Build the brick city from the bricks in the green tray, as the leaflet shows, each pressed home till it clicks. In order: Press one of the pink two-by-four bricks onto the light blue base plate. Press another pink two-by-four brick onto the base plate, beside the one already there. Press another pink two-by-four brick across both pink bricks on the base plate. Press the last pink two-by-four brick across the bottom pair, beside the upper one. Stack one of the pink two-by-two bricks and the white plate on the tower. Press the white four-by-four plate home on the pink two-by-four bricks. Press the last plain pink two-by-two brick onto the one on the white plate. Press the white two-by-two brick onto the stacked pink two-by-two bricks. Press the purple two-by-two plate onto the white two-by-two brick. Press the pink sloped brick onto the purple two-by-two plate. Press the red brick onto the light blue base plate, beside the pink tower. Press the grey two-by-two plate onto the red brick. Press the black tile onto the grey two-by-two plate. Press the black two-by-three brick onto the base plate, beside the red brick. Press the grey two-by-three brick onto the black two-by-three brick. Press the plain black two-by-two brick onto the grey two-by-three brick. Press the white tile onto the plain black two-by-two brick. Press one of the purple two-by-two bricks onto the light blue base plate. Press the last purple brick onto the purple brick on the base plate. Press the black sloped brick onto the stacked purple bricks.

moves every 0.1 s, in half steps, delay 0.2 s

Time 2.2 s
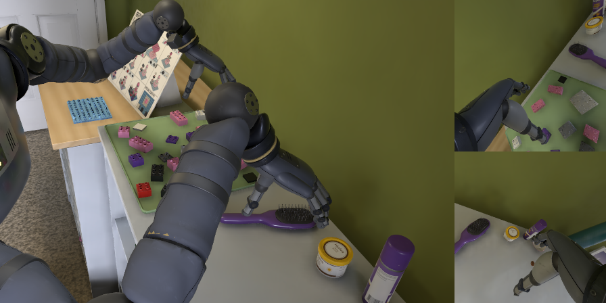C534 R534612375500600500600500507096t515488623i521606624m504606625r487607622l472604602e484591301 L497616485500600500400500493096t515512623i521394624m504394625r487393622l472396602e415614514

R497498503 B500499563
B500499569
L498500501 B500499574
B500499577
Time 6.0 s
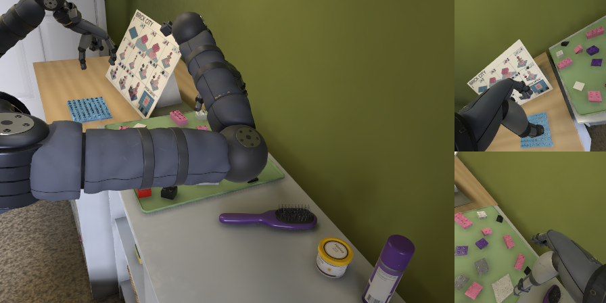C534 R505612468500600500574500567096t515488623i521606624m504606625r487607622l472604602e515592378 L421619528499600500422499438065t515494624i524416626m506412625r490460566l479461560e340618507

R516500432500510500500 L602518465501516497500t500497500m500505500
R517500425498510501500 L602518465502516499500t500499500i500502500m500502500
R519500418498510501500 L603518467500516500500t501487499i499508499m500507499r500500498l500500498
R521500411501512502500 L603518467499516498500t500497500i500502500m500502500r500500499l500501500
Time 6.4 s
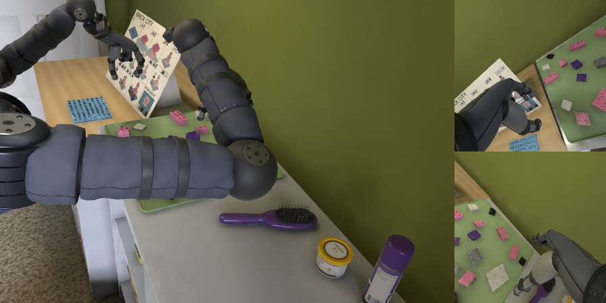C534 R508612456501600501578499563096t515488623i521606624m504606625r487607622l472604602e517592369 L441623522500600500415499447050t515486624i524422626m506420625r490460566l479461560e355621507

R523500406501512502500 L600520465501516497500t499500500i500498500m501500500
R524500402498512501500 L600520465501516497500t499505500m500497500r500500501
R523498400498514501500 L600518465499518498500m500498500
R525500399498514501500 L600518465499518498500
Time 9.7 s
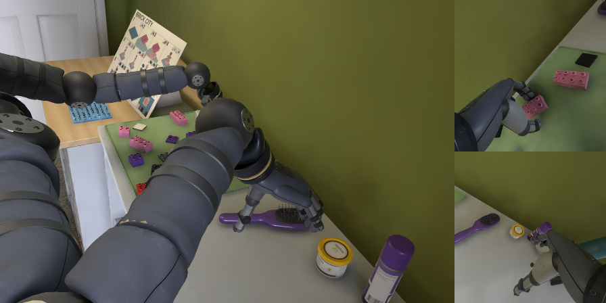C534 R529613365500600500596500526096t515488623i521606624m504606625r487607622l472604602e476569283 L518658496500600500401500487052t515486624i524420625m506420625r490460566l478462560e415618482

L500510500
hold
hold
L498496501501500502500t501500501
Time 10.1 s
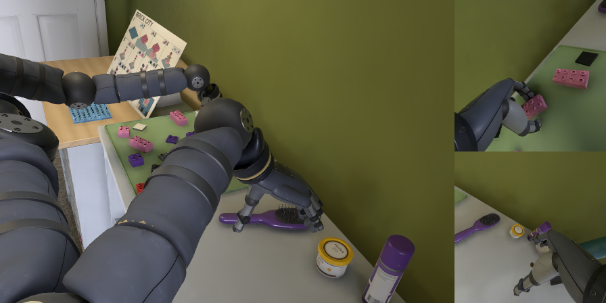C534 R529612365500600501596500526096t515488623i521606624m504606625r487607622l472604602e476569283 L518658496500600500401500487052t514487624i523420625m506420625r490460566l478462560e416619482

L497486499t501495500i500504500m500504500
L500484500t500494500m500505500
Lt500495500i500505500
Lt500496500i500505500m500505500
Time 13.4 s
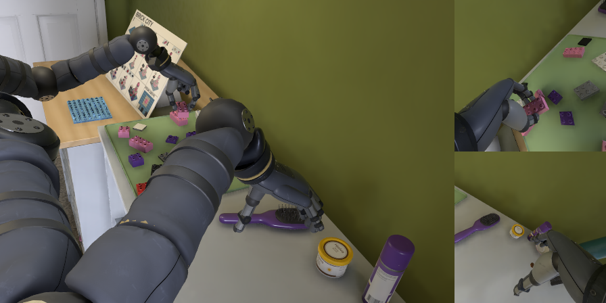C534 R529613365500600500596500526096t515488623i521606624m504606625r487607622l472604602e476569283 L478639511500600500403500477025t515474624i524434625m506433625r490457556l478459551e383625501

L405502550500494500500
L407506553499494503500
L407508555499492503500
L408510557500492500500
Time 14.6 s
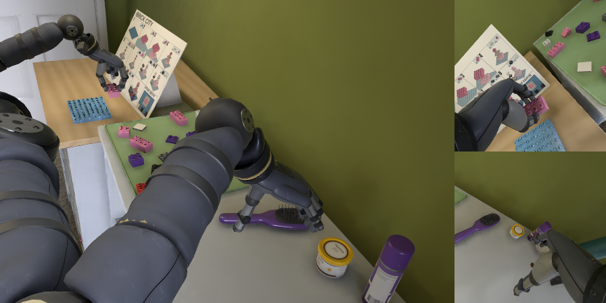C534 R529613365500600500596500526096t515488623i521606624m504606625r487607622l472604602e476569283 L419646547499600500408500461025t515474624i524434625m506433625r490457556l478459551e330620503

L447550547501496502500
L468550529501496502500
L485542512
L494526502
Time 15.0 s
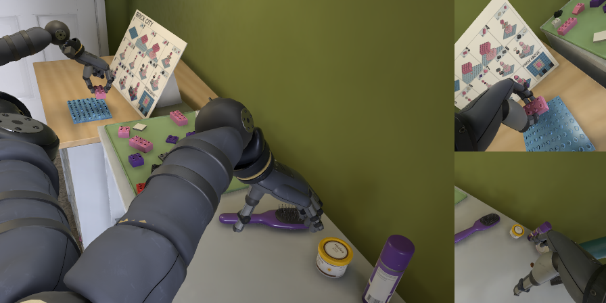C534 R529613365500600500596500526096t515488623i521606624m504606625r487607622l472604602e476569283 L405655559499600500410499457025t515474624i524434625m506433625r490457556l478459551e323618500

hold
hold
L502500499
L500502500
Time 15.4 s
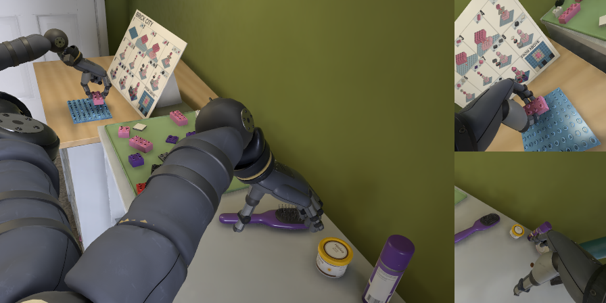C534 R529613365500600500596500526096t515488623i521606624m504606625r487607622l472604602e476569283 L403661561499600500410499456025t515474624i524434625m506433625r490457556l478459551e323620499

L501512502501500497500
L501522502
L500524500
L500520500
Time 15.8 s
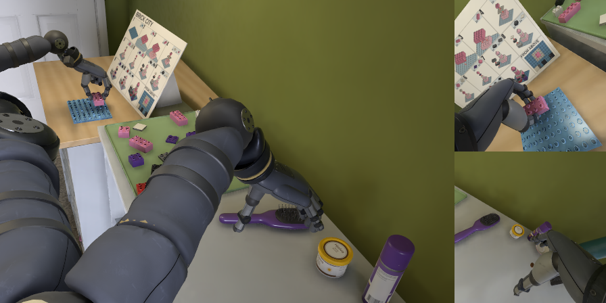C534 R529613365500600500596500526096t515488623i521606624m504606625r487607622l472604602e476569283 L403663561500600501410500456025t515474624i524434625m506433625r490457556l478459551e323621499

L500514500
L500510500
L500508500
L500506500
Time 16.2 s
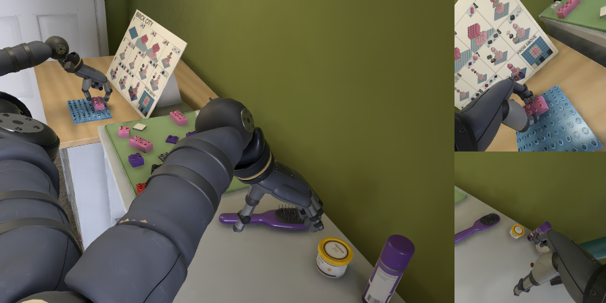C534 R529613365500600500596500526096t515488623i521606624m504606625r487607622l472604602e476569283 L403667561500600501410500456025t515474624i524434625m506433625r490457556l478459551e324622498

L500506500
hold
hold
L500502500
L500500500498498501500
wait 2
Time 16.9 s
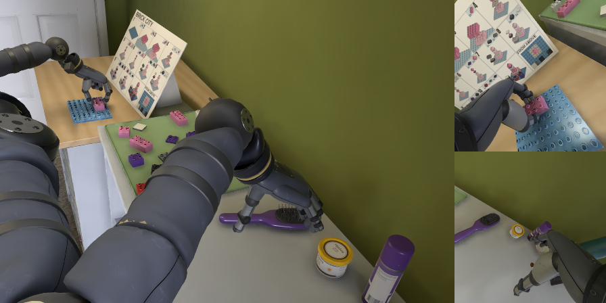C534 R529613365500600500596500526096t515488623i521606624m504606625r487607622l472604602e476569283 L403667561500600501410500456025t515474624i524434625m506433625r490457556l478459551e324623498

L499502503500498500500
L499502503500496500500t503461483l500499500
L497502499500498500500
L499502496500504500500
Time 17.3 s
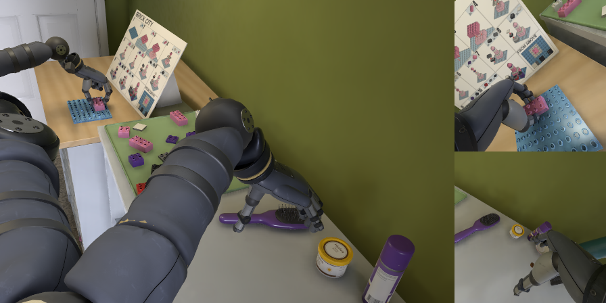C534 R529613365500600500596500526096t515488623i521606624m504606625r487607622l472604602e476569283 L403667562500600500411500455025t515474624i524434625m506433625r490457556l478459551e324623498

L501502497500506500500
L501502497500506500500
L502502499500502500500
L503502503500498500500
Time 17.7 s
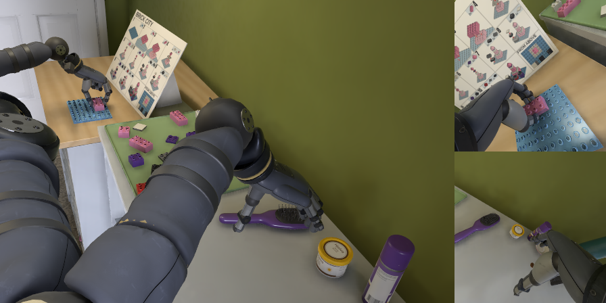C534 R529613365500600500596500526096t515488623i521606624m504606625r487607622l472604602e476569283 L403667561500600500410500456025t515474624i524434625m506433625r490457556l478458551e324623498

L501502504500496500500
L497502503
L496504501
L498508501
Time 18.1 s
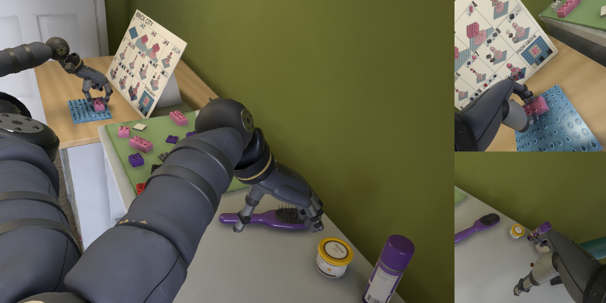C534 R529613365500600500596500526096t515488623i521606624m504606625r487607622l472604602e476569283 L403667561500600500411500455025t514474624i524434625m506433625r490457556l478458551e324623498

L500516500
L500524500
L500534500498502505500
L500540500496502508500
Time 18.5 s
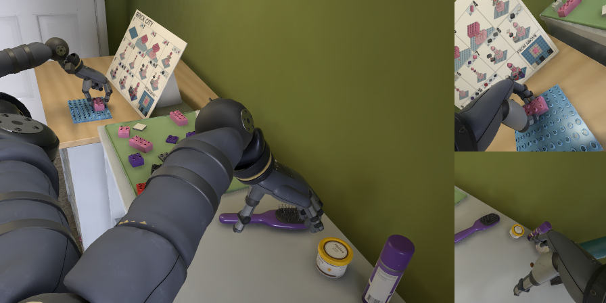C534 R529612365500600501596500526096t515488623i521606624m504606625r487607622l472604602e476569283 L403668562501600501411501455025t514474624i524434625m506433625r490457556l478458551e324623497

L498538501t505461482i497521492
hold
L496534500499500498500
L496534500500500494500
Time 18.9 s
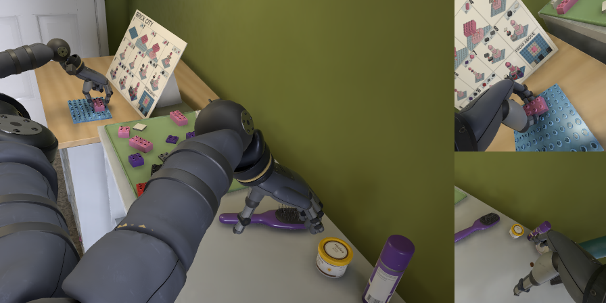C534 R529613364500600501596500526096t515488623i521606624m504606625r487607622l472604602e476569283 L403669562499600501410499455025t514474624i523435625m506434624r490457556l478458551e325623498

L496534500500500496500
L496532500
L498526501495500504500
L498518501494500507500
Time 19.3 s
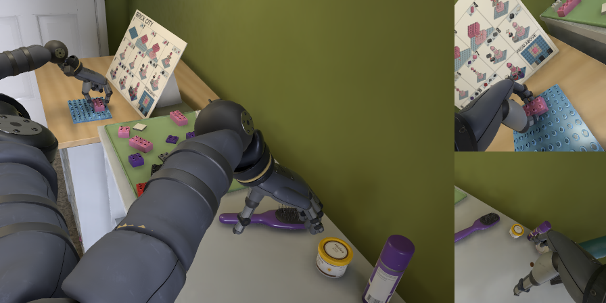C534 R529613364500600501596500526096t515488623i521606624m504606625r487607622l472604602e476569283 L403669562503600503411504455025t514475624i523435625m506434624r490457556l478458551e323624497

L498512501
L497508499
L497508499
hold
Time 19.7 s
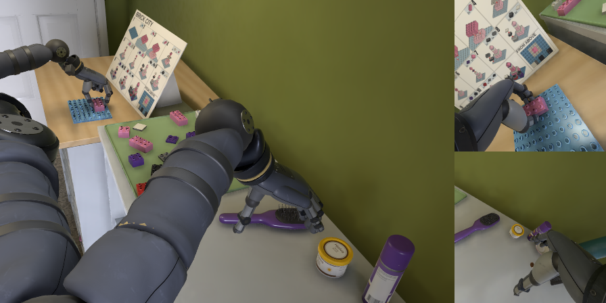C534 R529613365500600501596500526096t515488623i521606624m504606625r487607622l472604602e476569283 L403669562501600501411501455025t514475624i523435625m506434624r490457556l478458551e324623497

hold
L497504499
L497500499t504469489i499515495m500514495
Lt501489498i500505499m500505499
Lt500501500i500499500m500499500
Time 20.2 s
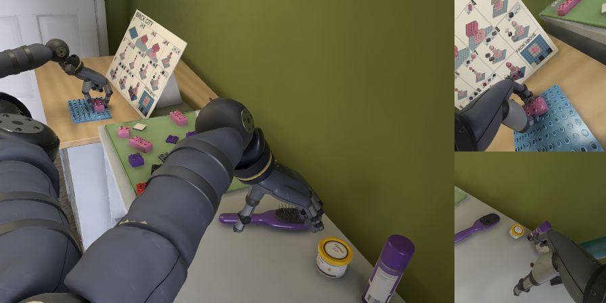C534 R529613365500600500596500526096t515488623i521606624m504606625r487607622l472604602e476569283 L403669561501600501411501455025t514475624i523435625m506434624r490457556l478458551e324623497

Lt500502500i499498500m500498500
Lt500502499i499496500m500497500
Lt500503499i500496500m500496500
Lt501505500i500494500m500494500r500502504l501502503
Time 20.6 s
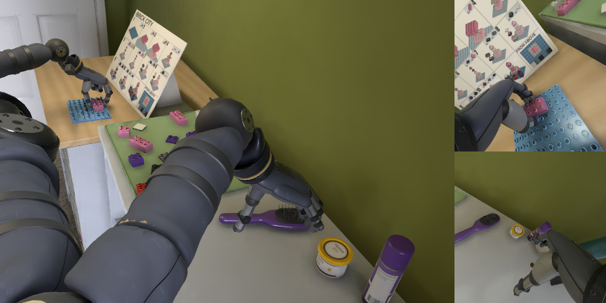C534 R529613365500600500596500526096t515488623i521606624m504606625r487607622l472604602e476569283 L403669561500600500411500455030t514478624i523433625m506432625r490457556l478458551e324623497

Lt501502500i501496500m500496500l500501503
L500496500t501500501m500498501r500502507l500501504
L503478497500498500500r500500504l500501502
L508458493500494500500t500504501i500494501m500495501r500500502l501502504
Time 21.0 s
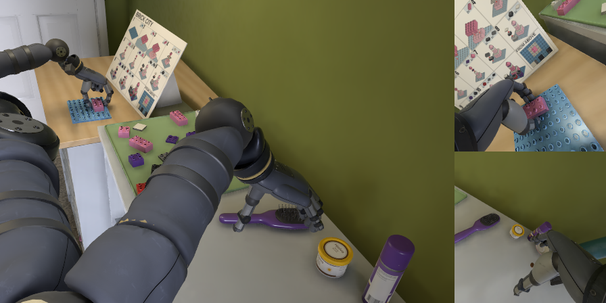C534 R529613365500600500596500526096t515488623i521606624m504606625r487607622l472604602e476569283 L403669561500600500411500455039t515481624i523427625m506427625r490459559l478459553e324623497

L522444479500482500500t500513500i500486500m500486500r500500502
L536440465500472500500t500517500i500483500m500483500r500500502l501501503
L545444460500466500500
L549454459500464500500r500500502l500500502
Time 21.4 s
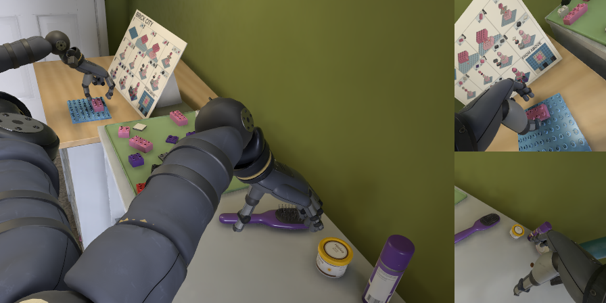C534 R529612365500600500596500526096t515488623i521606624m504606625r487607622l472604602e476569283 L407658557500600500417500445061t515491625i524415625m506415626r490459564l479461558e323620499

L551462460498464501500i500498500
L550464462498464501500r500501501
L551466464500464500500r500501501
L553470464500462500500
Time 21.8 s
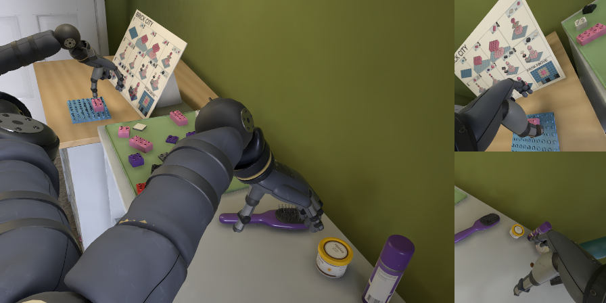C534 R529613365500600500596500526096t515488623i521606624m504606625r487607622l472604602e476569283 L417650549500600500432500427074t515498624i524409625m506409626r490459565l478461560e328623500

L553472465500462500500
L555474469500464500500
L555478469500464500500
L557482470500464500500
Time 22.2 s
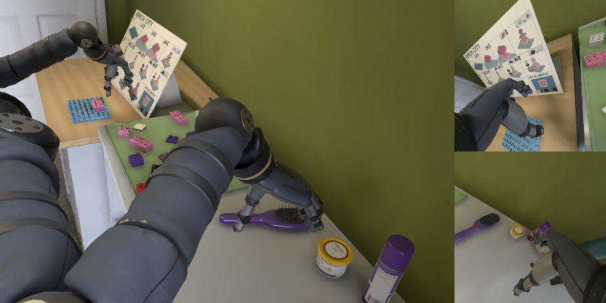C534 R529613365500600500596500526096t515488623i521606624m504606625r487607622l472604602e476569283 L429642541500600500458500409074t515498624i524409625m506409626r490460566l478461560e347628502

L558484472500464500500
L559488474500464500500
L558492477500464500500
L560496478500466500500e585486492
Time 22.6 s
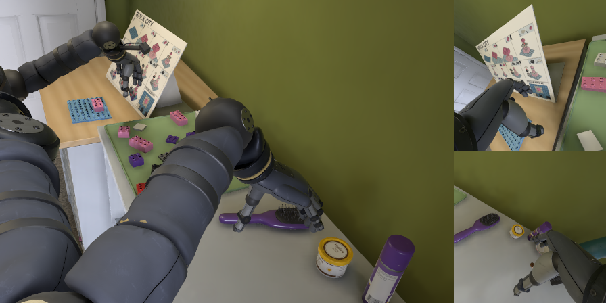C534 R529613365500600500596500526096t515488623i521606624m504606625r487607622l472604602e476569283 L440639536500600500481500402074t515498624i524409625m506409626r490460566l478461560e362629502

L562498477498466501500e565446521
L561500480498464501500e549406542
L557504488500462500500e549400535
L557506488500464500500e564416513
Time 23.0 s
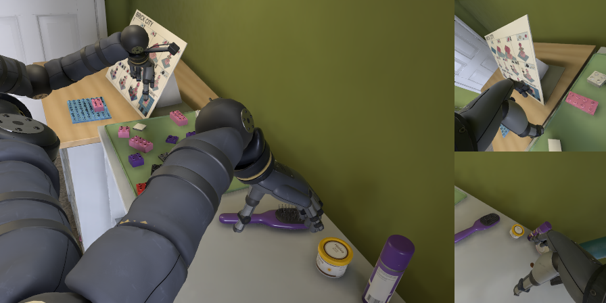C534 R529613365500600500596500526096t515488623i521606624m504606625r487607622l472604602e476569283 L455638530500600500511500401074t515498624i524409625m506409626r490460566l478461560e382619505

L559510487500464500500e576440491
L562512488499464498500e583456476
L560522491499464498500e582472463
L557530494500468500500e580484451
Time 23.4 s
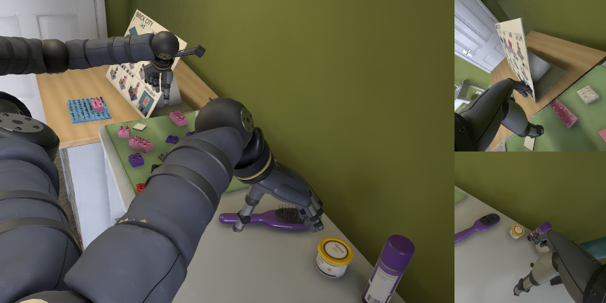C534 R529613365500600500596500526096t515488623i521606624m504606625r487607622l472604602e476569283 L468641527500600500538500408074t515498624i524409625m506409626r490460566l478461560e398604504

L538538494500478500500
L518538498502488499500
L504526500
hold
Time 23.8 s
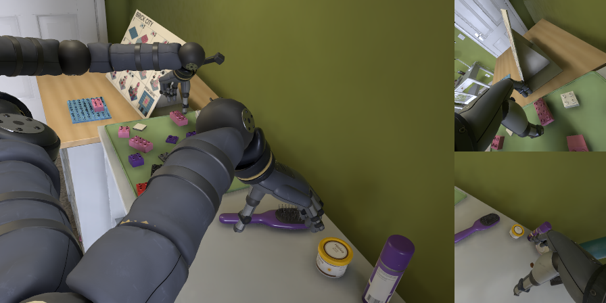C534 R530613365500600500596500526096t515488623i521606624m504606625r487607622l472604602e476569283 L477648526499600500554500416074t515498624i524409625m506409626r490460566l478461560e410603496

L500500500499500498500
L500500500
L500502500
L501510502
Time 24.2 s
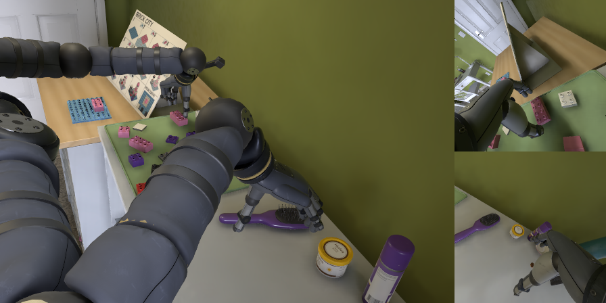C534 R529613365500600500596500526096t515488623i521606624m504606625r487607622l472604602e476569283 L477649526500600500554500416074t515498624i524409625m506409626r490460566l478461560e411604495

L501520504
L501528502
L500528500
L500520500
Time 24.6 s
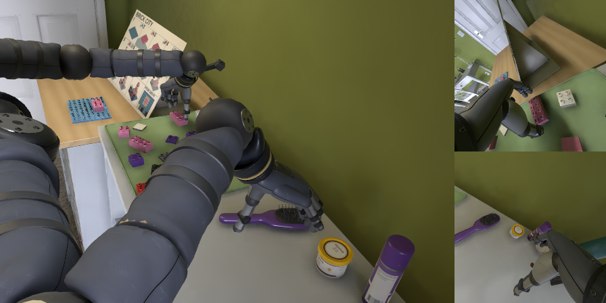C534 R529613365500600500596500526096t515488623i521606624m504606625r487607622l472604602e476569283 L477652527500600500554500416074t515498624i524409625m506409626r490460566l478461560e411605495

L500512500
L500506500
hold
hold
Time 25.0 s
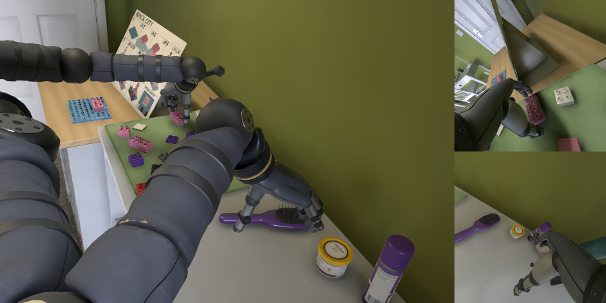C534 R529613365500600500596500526096t515488623i521606624m504606625r487607622l472604602e476569283 L477656527500600500554500416074t515498624i524409625m506409626r490460566l478461560e411607494

Lt500495500i500506500m500505500
hold
Lt500495500m500505500
Lt500495500i500505500m500505500
Lt500495500i500505500m500505500
